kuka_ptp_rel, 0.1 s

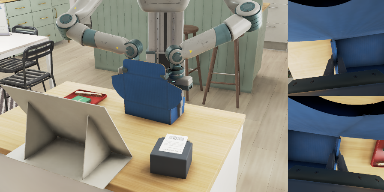R joints 56 27 -91 102 57 -83 99, 497 -94 29, -2 -4 -100, -35 -94 4, 10. L joints 68 24 -103 90 66 -71 53, 571 114 27, 2 6 -100, -35 -94 -6, 12. Torso joints 884. Base. Camera 1872 182 674, -90 -15 -40, -15 99 -2

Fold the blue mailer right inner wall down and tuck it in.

R: GRIP(5.1)
L: PTP_REL {A1 -0.01, A2 0.07, A3 0.06, A4 -0.04, A5 0.15, A6 0.08, A7 -0.18}
L: GRIP(9.3)
